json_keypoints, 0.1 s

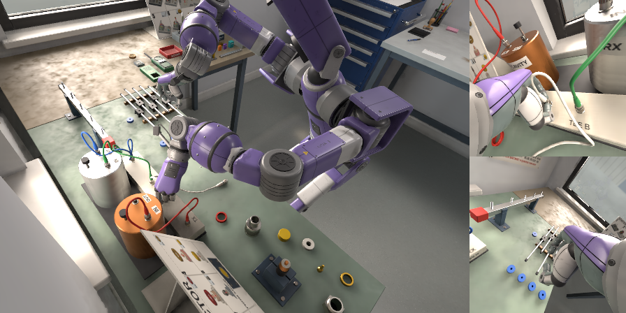R 515 -239 163, 0 0 -100, 44 -90 0, 13, tips 17 27 106, 17 67 108, 6 44 74, -10 41 66. L 631 37 41, 10 -7 -99, -61 -79 -1, 1, tips 17 -35 106, 18 -58 108, 7 -44 65, -10 -41 57. Base. Camera 713 503 720, -38 -57 -73, -88 45 11
{"right": {"points": [514.7, -239.5, 282.5, 508.0, -224.4, 162.5, 522.4, -254.0, 162.5], "thumb": [17.3, 27.3, 106.3], "index": [17.3, 66.9, 107.6], "middle": [5.8, 43.5, 73.8], "ring": [-9.7, 40.5, 66.3]}, "left": {"points": [619.4, 45.2, 160.3, 624.6, 28.9, 41.0, 637.6, 45.7, 41.2], "thumb": [17.3, -34.7, 105.9], "index": [18.2, -58.4, 107.8], "middle": [6.8, -43.5, 64.8], "ring": [-10.2, -41.3, 57.3]}, "base": [0.0, 0.0, 0.000]}

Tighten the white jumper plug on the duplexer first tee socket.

{"right": {"points": [515.0, -239.4, 282.4, 508.2, -224.3, 162.4, 522.7, -254.1, 162.4], "thumb": [17.4, 27.8, 106.3], "index": [17.3, 66.4, 107.8], "middle": [5.7, 43.4, 73.8], "ring": [-9.7, 40.7, 65.8]}, "left": {"points": [623.3, 49.2, 159.4, 623.4, 31.3, 40.3, 639.8, 42.9, 40.3], "thumb": [19.1, -49.6, 97.8], "index": [22.3, -42.2, 97.6], "middle": [6.8, -44.5, 63.2], "ring": [-10.2, -41.8, 56.5]}}
